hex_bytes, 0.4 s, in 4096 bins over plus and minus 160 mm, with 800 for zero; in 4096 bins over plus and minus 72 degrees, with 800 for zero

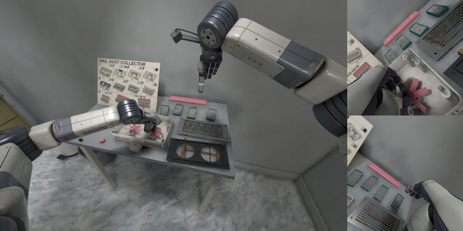R 111 238 480, 0 100 0, 23 0 97, 96, tips 15 -12 123, 21 106 124, 4 106 125, -13 107 122, -28 104 102. L -106 492 462, 0 100 0, -35 0 -94, 4, tips 18 -33 107, 19 -58 108, 6 -45 65, -10 -42 57, -22 -41 52. Base. Head 13 40. Camera 539, 0 65 76, 100 0 0

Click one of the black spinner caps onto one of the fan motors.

800800800800800800000800800800800800800800800800800800800800800800800800835800800800FF180C7987C881B85E7C380080180C800800800800800800800800800800800
